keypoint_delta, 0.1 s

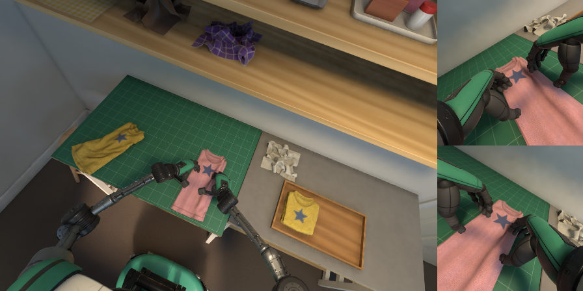R 85 962 318, -26 96 11, 23 -5 97, 58, tips 15 10 124, 21 84 125, 4 83 125, -13 84 122, -27 86 109. L -10 959 357, 26 96 -12, -54 5 -84, 58, tips 15 -10 125, 21 -83 126, 4 -84 125, -13 -84 122, -27 -86 109. Base. Camera 1007, 10 87 48, 99 -12 0

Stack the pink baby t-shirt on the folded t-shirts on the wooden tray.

R498512501501501505499501496t500500500i500500500m500500500r500500500l500500500 L497512501t500500500i500500500m500500500r500500500l500499500 B500500500
